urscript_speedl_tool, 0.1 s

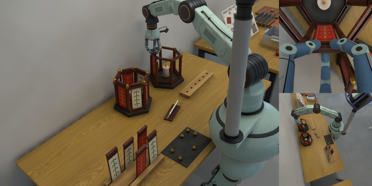R 51 840 1577, 6 100 -1, -21 0 -98, 18, tips 0 -19 145, 16 8 146, -12 7 147. Base. Camera 1069, -3 59 81, 100 4 0

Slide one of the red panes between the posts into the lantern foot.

speedl(in_tool([0.005, -0.002, 0.014, 0.00, 0.00, 0.00]), a=5)
rq_move(250)
set_thumb([0.000, 0.000, 0.000])
set_index([0.000, 0.000, 0.000])
set_middle([0.000, 0.000, 0.000])
set_base([0.000, 0.000, 0.00])
